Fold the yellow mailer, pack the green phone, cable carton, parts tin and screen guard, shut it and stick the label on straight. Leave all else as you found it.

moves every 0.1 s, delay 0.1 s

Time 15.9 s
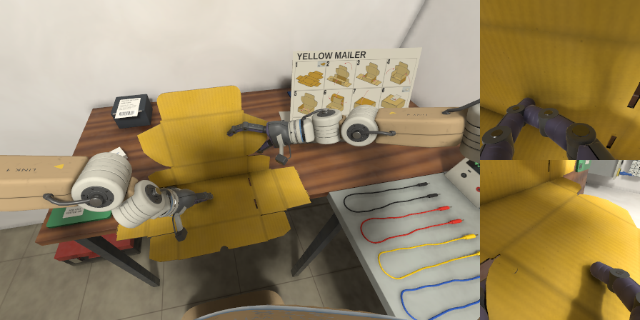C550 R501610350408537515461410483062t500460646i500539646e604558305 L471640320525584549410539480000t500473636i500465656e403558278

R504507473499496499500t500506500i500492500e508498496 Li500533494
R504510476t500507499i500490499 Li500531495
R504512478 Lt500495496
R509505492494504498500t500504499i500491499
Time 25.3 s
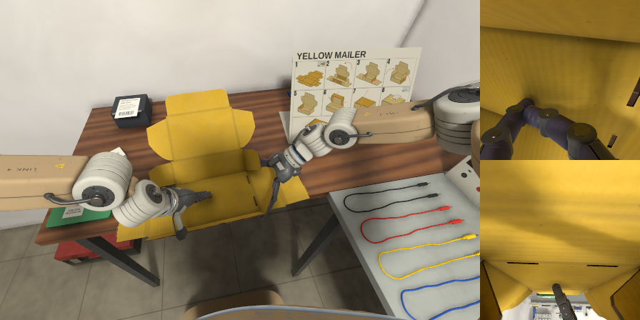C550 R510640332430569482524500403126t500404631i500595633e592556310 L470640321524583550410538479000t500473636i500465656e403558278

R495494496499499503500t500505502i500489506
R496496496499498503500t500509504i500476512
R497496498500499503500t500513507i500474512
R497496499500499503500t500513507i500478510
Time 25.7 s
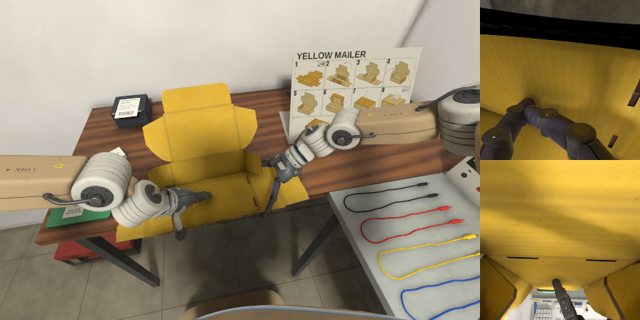C550 R510639331428567482524500403126t500407633i500592635e593556309 L470640321524583550410538479000t500473636i500466656e403558278

R497497499499499503500t500514508i500479509
R497498499499499503500
R497499498500500503500t500511506i500482507
R497499498500500503500t500511506i500482507
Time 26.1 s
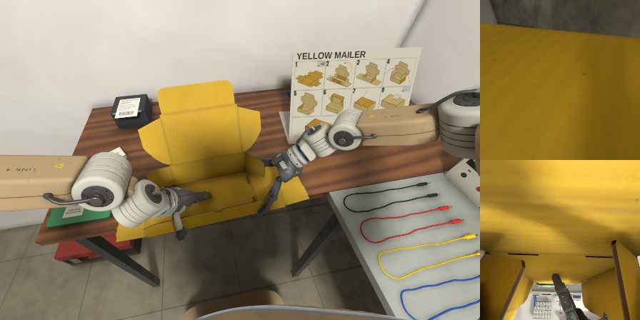C550 R510638331425563480525500403126t500414637i500583640e594558309 L470640321524583550410538479000t500473636i500465656e403558278

Ri500482507 Lt500496497i500531494
Rt500510505i500482507
Rt500510505i500481507
L498508493i500531495
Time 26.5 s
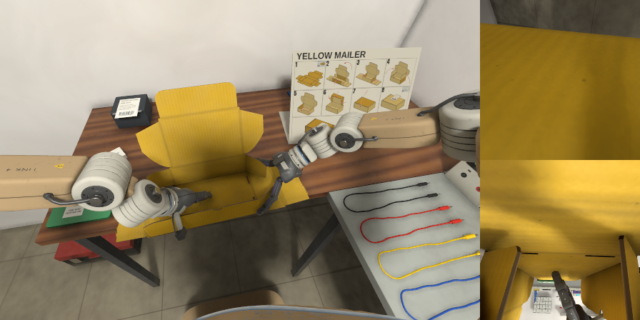C550 R510637331423561481525500403126t500416639i500582640e595559309 L470640321524583550410538479000t500473636i500466656e403558279

R498500499i500481507 L496496493
R499500499t500510504i500480507 L494483494t500496496
R502500499t500510504i500479507 L493471496i500523497e501476504
R504500497500501499500i500480507 L491466496i500512499e497471502
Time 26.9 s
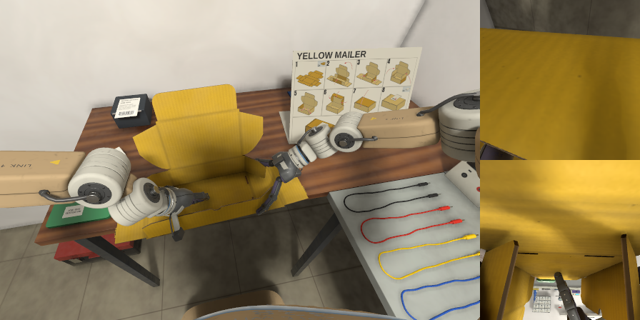C550 R510637331423561480525500403126t500417640i500581641e595559308 L469637319523585547409536480000t500475638i500469656e403555279

R504501492500504499500t500509504i500480507 L487467493t500494494i500509500
R504500488500506500500t500514506i500477508 L485473492499504501500i500509500
Rt500522510i500471510 L488484497498514502500t500494494
R502501496 L489494503498524503500i500510500
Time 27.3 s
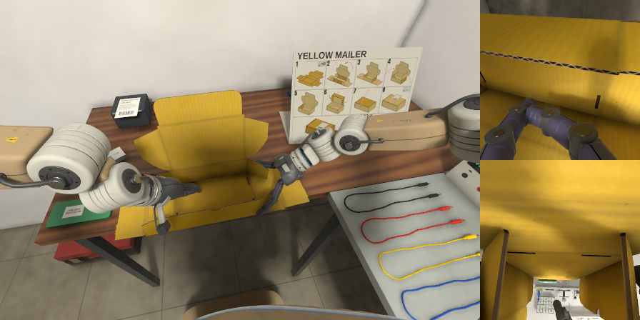C550 R511637329423561483521500402126t500417640i500578643e599558307 L465625317522586546408534481000t500475637i500467656e399545277

L487499506500530501500
Ri500469509 L484500505502531499500i500512499
L481501503504530497500t500494495i500511499
L478502501507529496500t500492494i500512499e476504479
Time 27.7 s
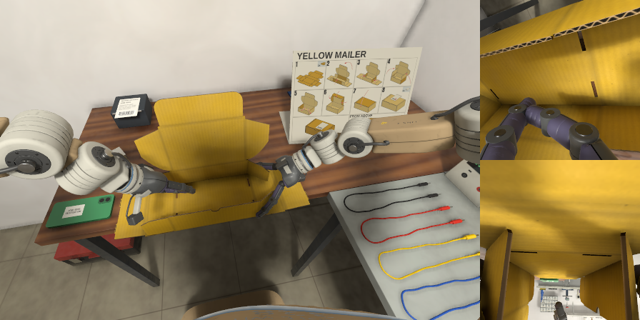C550 R511637328422561485520501402126t500419643i500579644e600559306 L460624319536587535407532517000t500475636i500466657e389545271

L475503499510529495500i500510499
L473505497512529495500t500494495
L473507495514527495500
L473508494515526495500t500494495
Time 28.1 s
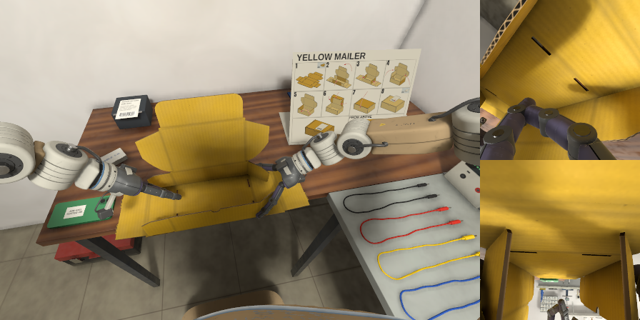C550 R511638329422561485520501402126t500419643i500579644e600559307 L451626319554580526424532556000t500473636i500466656e379548262

L474509493516525496500i500511499
L475510491517526496500
L478511490518525497500
L482511490518523497500
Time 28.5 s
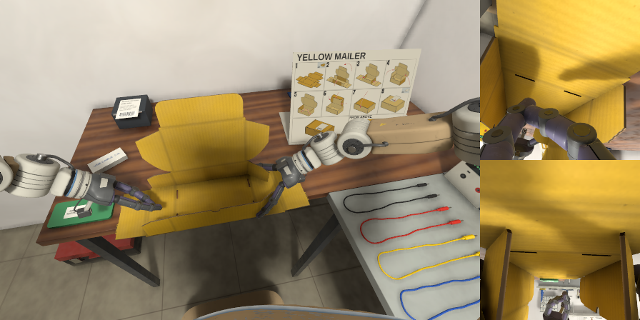C550 R511638329422561485520501402126t500419643i500579644e600559307 L441630316567571521453520586000t500473636i500466656e374551255

R500502498 L487510491515518498500i500512499
L491507493511513498500t500494496
L496502496506507499500
Rt500520507i500468509 Lt500494495
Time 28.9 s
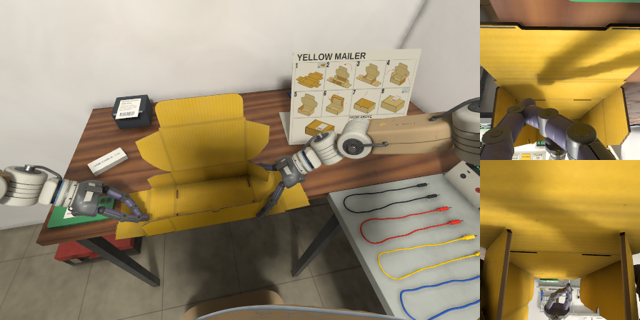C550 R512638329422561485520501402126t500419643i500579644e600559307 L435634313574565516478501597000t500473636i500466656e374554254

Li500512499
hold
Lt500498496i500513500
Lt500517509i500495501
Lt500552520i500463494
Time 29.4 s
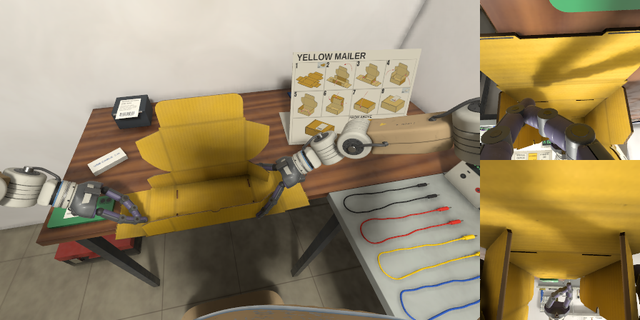C550 R512638329422561485520500402126t500419643i500579644e600559307 L434634313575564516480500598000t500473636i500466656e374554254

Lt500585515i500437478
Lt500600492i500441474
Lt500585470
Lt500547475i500480485
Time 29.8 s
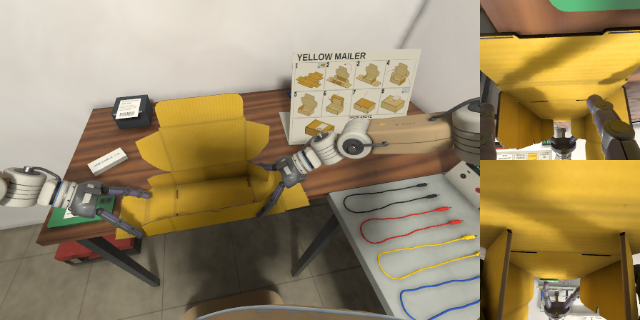C550 R512638329422561485520500402126t500419643i500579644e600559307 L434634313575564516480500598097t500537657i500424647e374554254

Lt500521484i500490491
Lt500506494i500494495
Li500498498
hold
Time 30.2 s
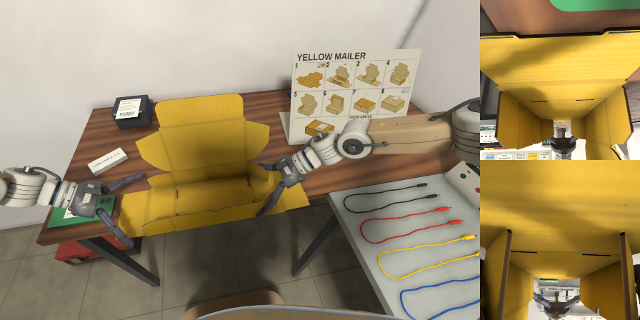C550 R511638329422561485520500402126t500419643i500579644e600559307 L434634313575564516480500598126t500603628i500396628e374554254

Rt500519506i500467508 Lt500500499i500501501
Lt500499499
Lt500499500
Lt500499500i500499499
R500502499 L500499500 B499500500
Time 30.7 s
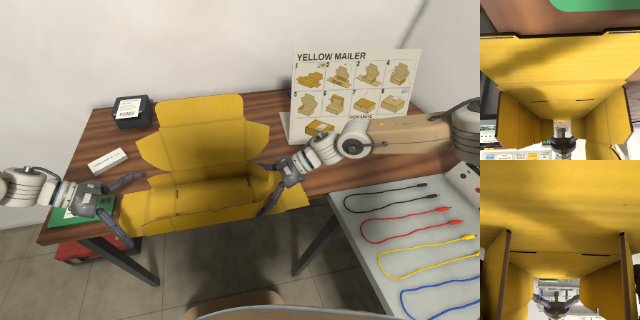C550 R511638328422561484520500402126t500418642i500578644e600559307 L434634313575564516480500598126t500603626i500397629e374554254

R499502501 L500499502t500499500i500501500 B497500500
R498502504 L499499505i500500499 B495499500
R498502507 L498499507 B492499500
R498502510 L498499510 B489499501
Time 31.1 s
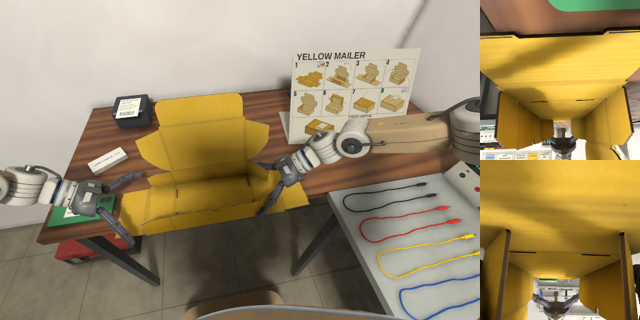C550 R511638329422561484520500402126t500418642i500578644e599559307 L434634314575564516480500598126t500602626i500400632e375554255

R497502511 L497498511 B487499501
R497502513 L496498513 B486499500
R496502514 L496499514 B485499500
R496502515 L496499515 B484498500
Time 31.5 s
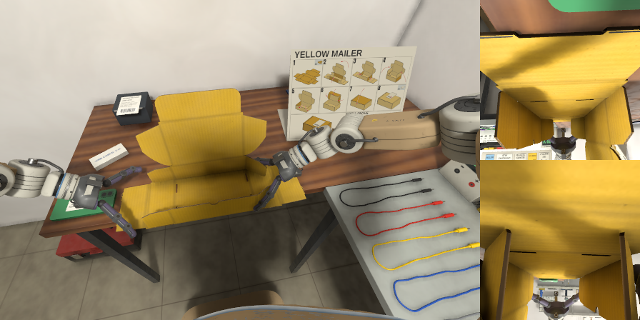C550 R510638334422561484520500402126t500419642i500578644e595560308 L433634319575564516480500598126t500602626i500402633e377554258

R496502515 L496499515500500500500 B484498500
R497502514 L497498514 B485499500
R497502513 L497499513 B486499501
R497502512 L497499511 B487499501
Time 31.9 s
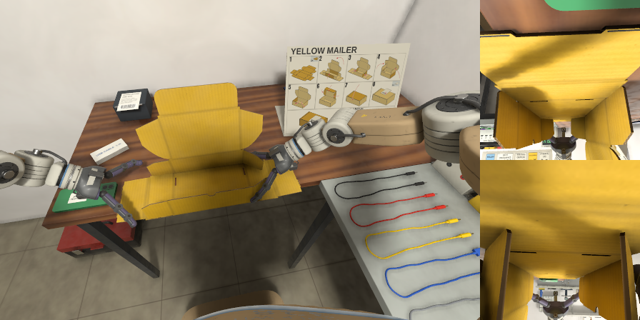C550 R508638341422561484520500402126t500419642i500578644e590561310 L431634325575564515480500598126t500602626i500402633e381556263

R498502509 L498499509 B489499500
R499502507 L498499507 B492499500
R500502504 L499499504 B495499500
L500499502
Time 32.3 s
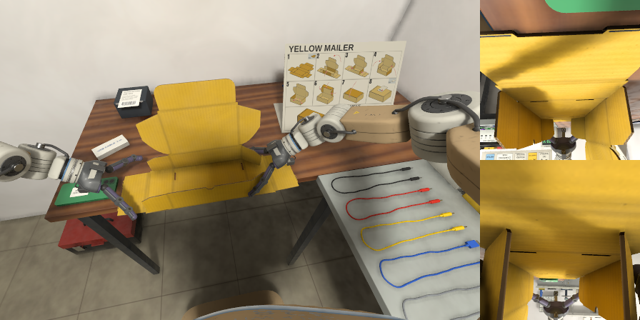C550 R506638345422561484520500402126t500419642i500578644e585562311 L430634330575564515480500598126t500602626i500402633e385557266

hold
hold
hold
R501498499500500500500 L510498501t500492507i500506501
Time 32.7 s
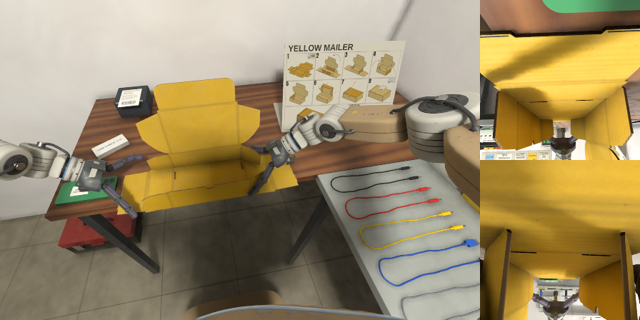C550 R506638346422561484520500402126t500419642i500578644e585562311 L430635330575564515480500598126t500602626i500402633e386557267

L519498503t500488510i500509504
L525499504t500488510i500509504
R501501498 L523499503t500487510i500507504
L514498502t500488509i500514509
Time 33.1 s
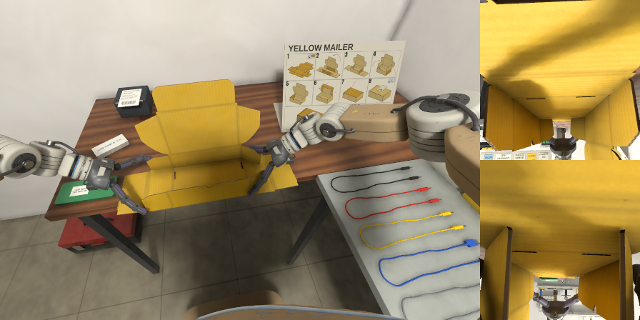C550 R506637346422561484520500402126t500420643i500577645e585561311 L436635332575564515480500598126t500591635i500410637e387557268

L507497500i500514508
L503497499t500503497i500514507
Lt500496501i500505502
L502498499t500495502i500501500
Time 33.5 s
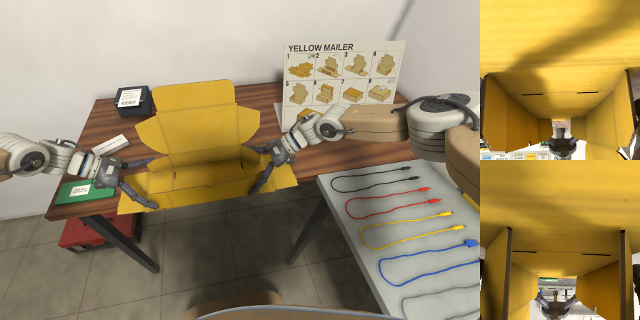C550 R506637346422561484520500402126t500420643i500577645e585561311 L440634333575564515480500598126t500582643i500423644e388557269

L502497499t500488506i500507503
Li500510504
L501497499t500492503i500510504
Lt500494502i500508503
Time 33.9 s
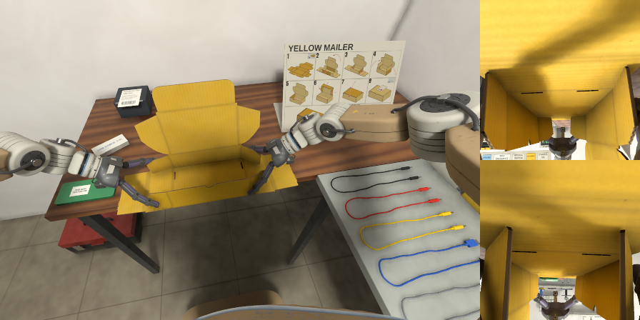C550 R506637346422561484520500402126t500420643i500577645e585561311 L440634333575564515480500598126t500574646i500427646e388557269

L502498499t500495502i500509503
L503497499t500493502i500513504
Ri500467508 Lt500493502i500514504
L503497500t500492502i500514504
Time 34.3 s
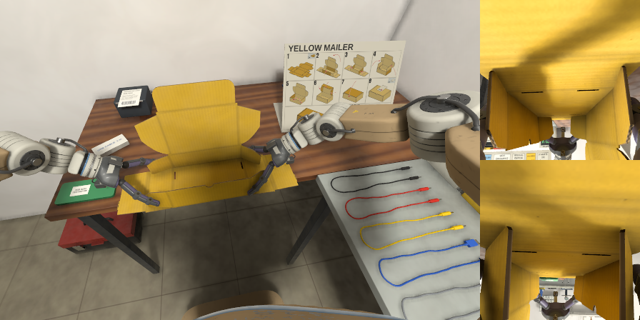C550 R506637346422561484520500402126t500420643i500577645e585561311 L440633333575564515480500598123t500570647i500430648e388557269

Lt500492501i500513502
L504497499t500491501i500514502
L504497499t500491501i500514501
L503497499t500491501i500513501
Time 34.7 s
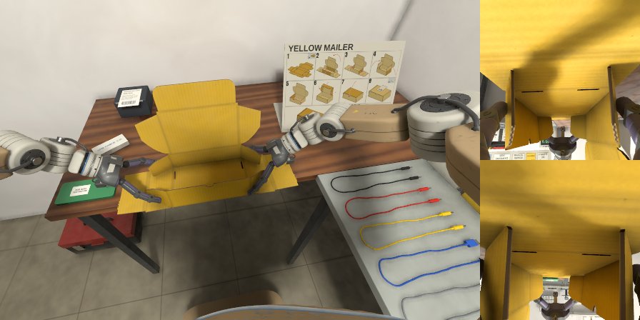C550 R506637346422561484520500402126t500420643i500577645e585561311 L441633333575564515480500598107t500563648i500440650e388557269

L503497499t500495500i500506500
L502497499t500500499i500499499
L502497500
L502497500t500498499i500502499
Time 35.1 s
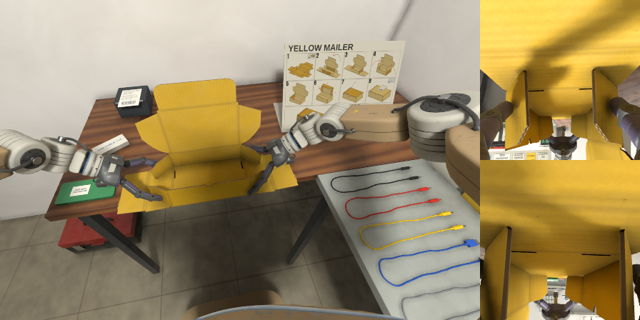C550 R506637346422561484520500402126t500419642i500577645e585561311 L441633333575564515480500598099t500559648i500444650e388556269

L502497499i500504499
Lt500495499i500505499
Lt500495500i500506500
L501498499t500495500i500507500
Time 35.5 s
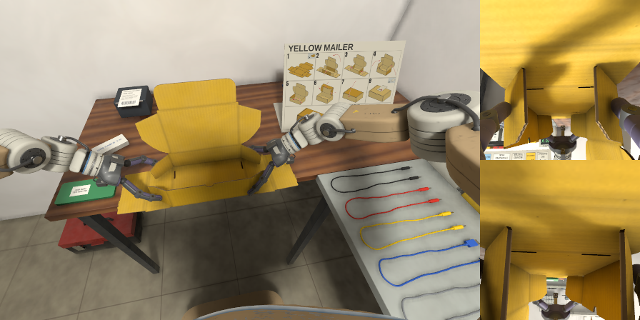C550 R506637346422561484520500402126t500419642i500577645e585561311 L442632333575564515480500598100t500559647i500443648e388556269

Lt500495500
Li500507500
Lt500495500i500508500
hold
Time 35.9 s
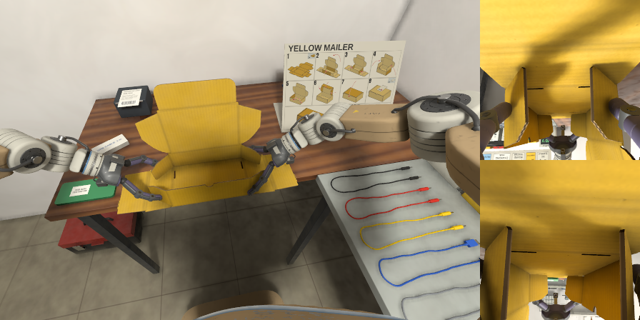C550 R506637346422561484520500402126t500419642i500577645e585561311 L442632333575564515480500598096t500557646i500444647e388556269

Lt500495500i500509500
hold
Lt500494500
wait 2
L512498501500501500500
L523498504
L530498505t500495501i500510501
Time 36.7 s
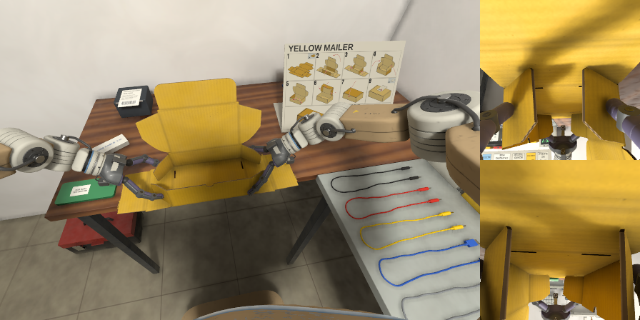C550 R506637346422561484520500402126t500419642i500577645e585561311 L444632334575564515481500598089t500553646i500448647e389556270

L532499505i500506500
L534498505t500499500i500501500
Rt500526509i500469508 L536498504t500501500i500497500
L531497503t500505500i500496501
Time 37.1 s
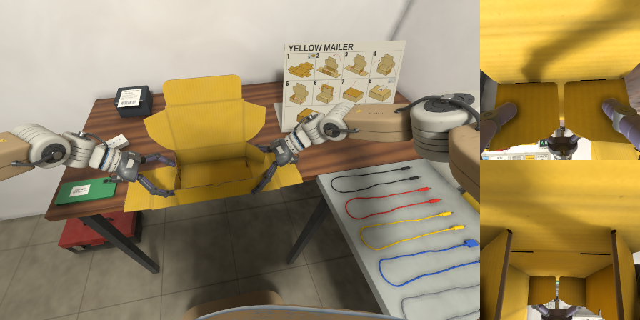C550 R509638347423562486518500402126t500414639i500576645e586561310 L453632336574565514481500598087t500549646i500446645e393557272

L523497503t500510500i500499502
L509500500
R497499495 L504499499t500497500i500506500
L488497496t500487499i500510499
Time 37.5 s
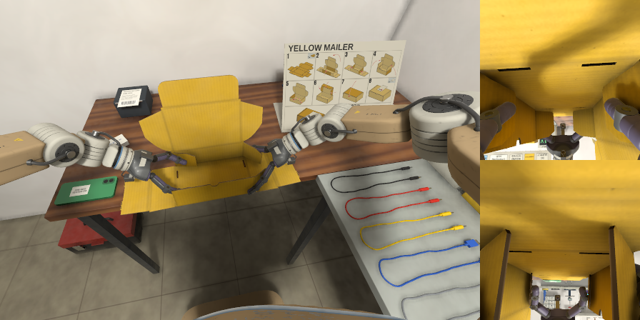C550 R507638346422561486518500402126t500414640i500575645e586561310 L459632337575564515481500598090t500554647i500447648e396558274

L470496493i500509499
L459495490t500493499i500511499
Rt500525509 L456494487499498501500t500497500i500512500
L457490481499489501500t500497500i500512500
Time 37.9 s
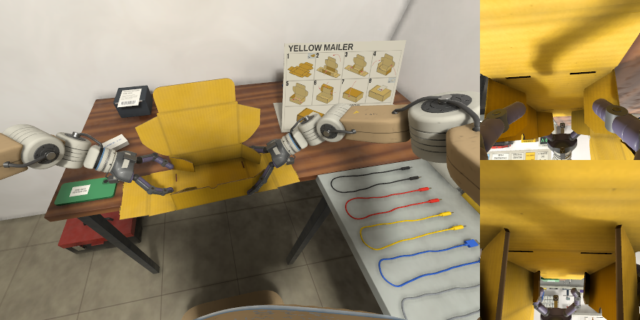C550 R506637345422561485519500402126t500416641i500576645e585562310 L448631334575564515480500598065t500541646i500459646e391556271

L458487475499479502500t500489500i500512500
L467490473497474500500t500488500i500512500
L476495474495472496500t500488500i500512500e468501454
L487501478494472492500t500488500i500505500
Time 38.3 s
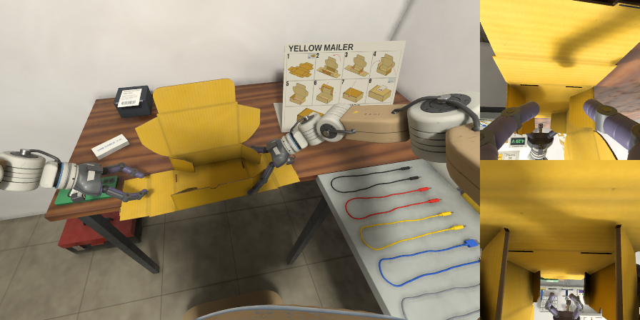C550 R506638346422561485520500402126t500416641i500576645e586562311 L432627326567566535452502588040t500530646i500473647e374553254

L492504480493472490500t500495500i500505500
L495506481493473490500t500495500i500504500
L496506481493473490500t500495498i500510497
Rt500524509i500469508 L496506481493473490500t500481493i500527488
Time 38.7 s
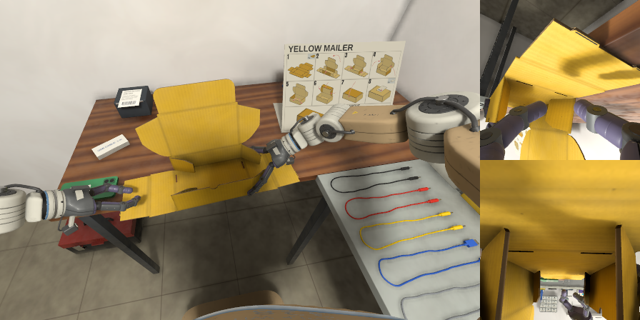C550 R506638346422561485520500402126t500416641i500576645e585562311 L428630318557562554423518561025t500522646i500480647e366557238

L496507481493473489500t500495499i500508498
L497507482494473489500t500504502i500493503
L497507482494473490500
L497507481493473490500
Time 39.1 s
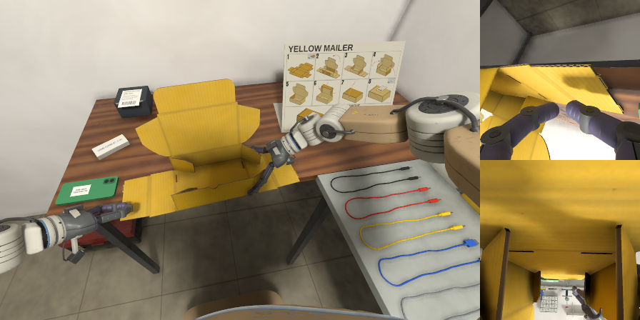C550 R506638346422561485520501402126t500417641i500577645e585562311 L426633311543560568410536525011t500516645i500488645e364560228

L497506483494475491500e501508495
L498504488496483494500
Rt500522509i500468508
hold
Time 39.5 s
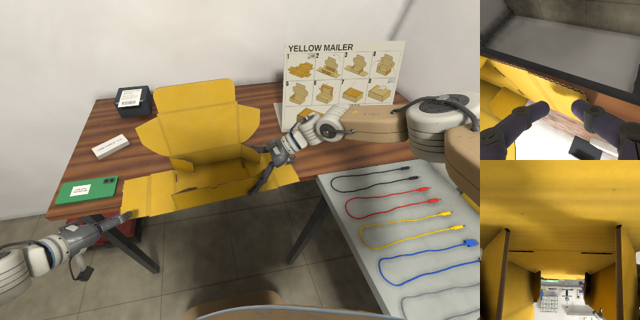C550 R506638346422561485520501402126t500417641i500577645e585562311 L424635306528562573412546495021t500520646i500482646e364563225

hold
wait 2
L502499500
hold
hold
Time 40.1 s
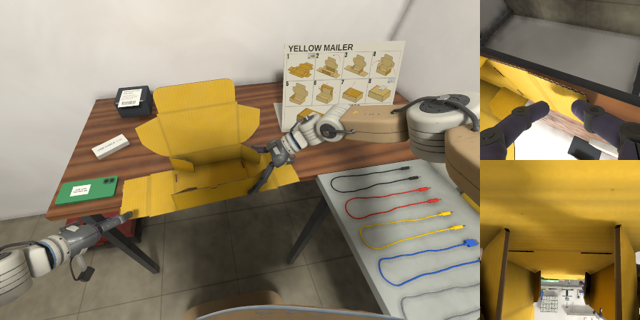C550 R506638346422561485519501402126t500416642i500576645e585562311 L424636306528562573411546495021t500520646i500482646e364563225

Rt500522508i500467508
hold
L501501498
L504513497501497499500
L508526495501494498500
L511534493501492498500
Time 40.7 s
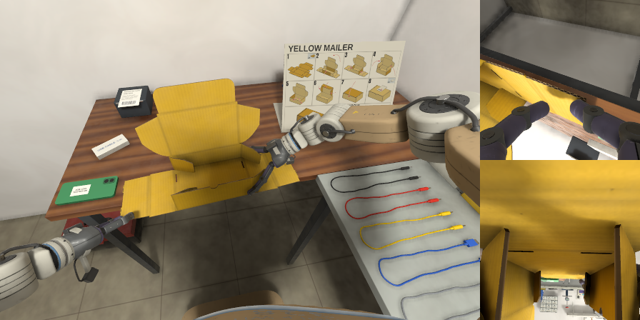C550 R506638346422561485520501402126t500416641i500576645e585562311 L425638306527560575412547493017t500515644i500482646e365565226

L513541493500493498500t500509504
L508530511501494498500t500511505
L503512520501496499500t500502501
L500488516
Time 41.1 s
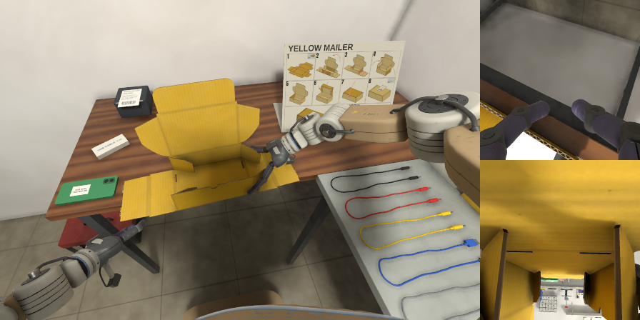C550 R506638346422561484520500402126t500416641i500575645e585562311 L428651308522559578414550486022t500521646i500482646e371577229

L500468506500501500500t500505500i500493500e491480503
L502457503500508499500t500511500i500486500e485468499
Rt500522508i500467507 L505456505500515496500i500484500e484464497
L511461508498515489500i500485500e488469499
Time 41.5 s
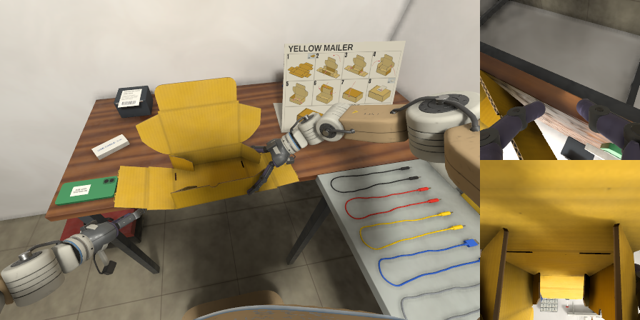C550 R506637346422561484519500402126t500415641i500575646e585562311 L429640311527558577414550492036t500527646i500475646e369572231

L518465511495511482500
L525472516492503477500i500493500
L529479520489495475500
L531486523488487478500i500498500
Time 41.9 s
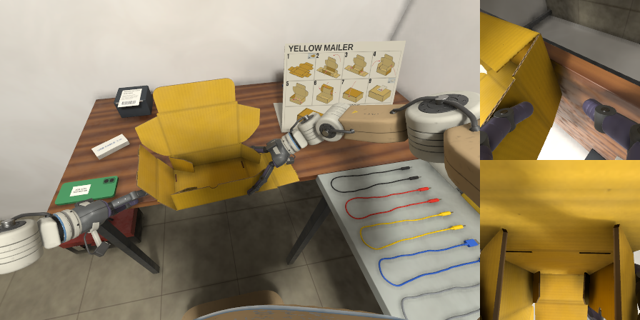C550 R506638346422561484520500402126t500415641i500575646e585562311 L437627317549553569430571495050t500531646i500464646e366563232

L531489526488482484500i500500499
L531490527491481494500i500501500
L529489526495483504500i500501501
L521492517498490506500e521499535
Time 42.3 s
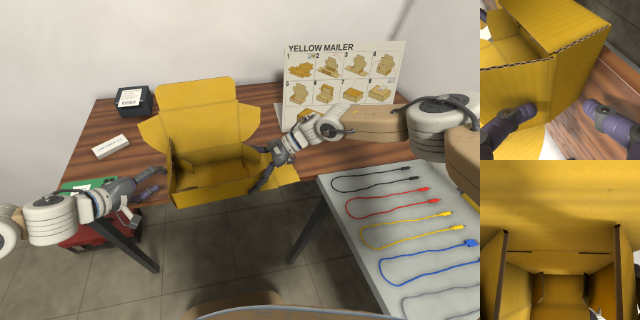C550 R507638346422561485519500402126t500414640i500574646e585562311 L448623328541555573448580470044t500531646i500471644e372566245

hold
Li500497502
hold
Rt500522509i500471507
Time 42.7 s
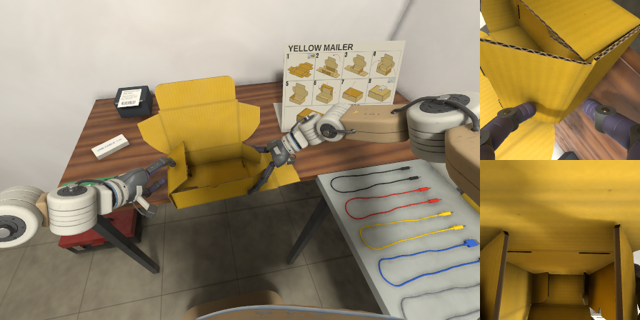C550 R507638346422561485519500402126t500414640i500574646e585562311 L451621331535557574447577466046t500531646i500468646e377566253

Rt500519508i500476507
Rt500517507i500479506
Rt500515507i500481506 Li500499501
Ri500483506
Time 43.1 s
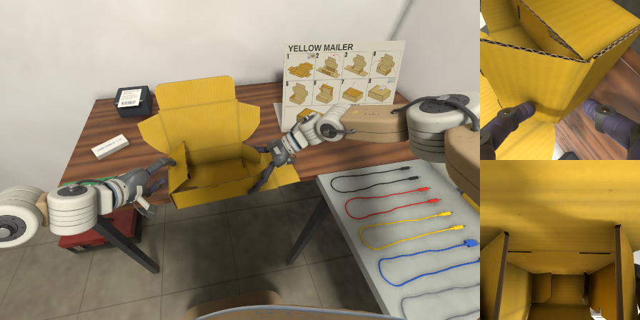C550 R507638346422561485519500402126t500414640i500575646e585562311 L452621331535557574447577466047t500531646i500467647e377566253

Rt500514507i500485505
Ri500486505 Li500502500
hold
Rt500514506i500487504 Li500503500
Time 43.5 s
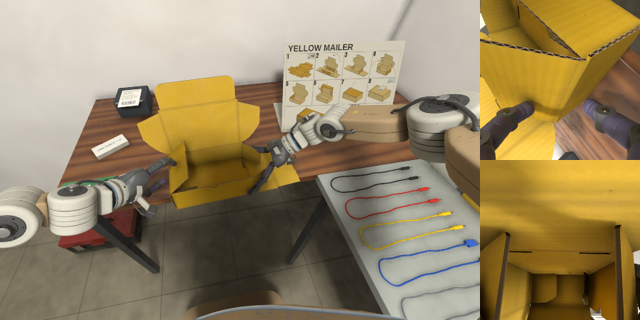C550 R507638346422561485519500402126t500414640i500576645e585562311 L451621331535557574446577466048t500531646i500466648e377566253

Rt500513506i500488504 Li500504500
R499498497i500489504 Li500504499
Rt500512506 Li500505499
Ri500490504 Li500505499
R499498498
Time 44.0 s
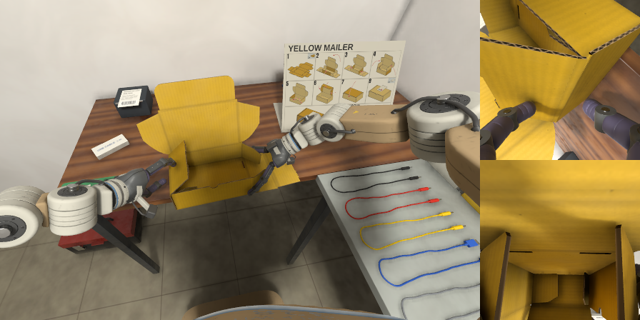C550 R506638346422561485519500402126t500414640i500576645e585562311 L451622331535557574446577466047t500531646i500468647e377566253

Ri500490504
Rt500511505 Li500504499
Ri500491503
Ri500492503 Li500504499
Rt500510505 Li500504500
Ri500493503
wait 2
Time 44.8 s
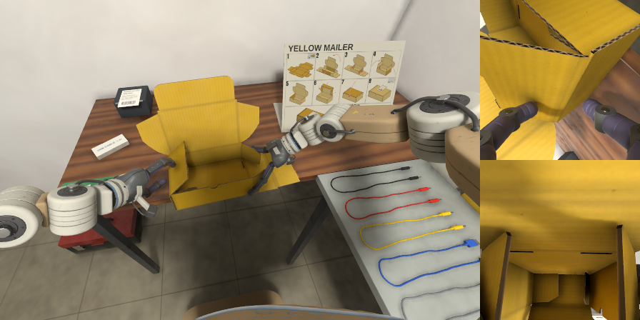C550 R506638346422561485519500402126t500415641i500578644e585562311 L451621331535557574446577466045t500531646i500470646e377566253

Ri500493503 Li500503500
L499500499
Ri500492504 L495500498
L491499496i500502500
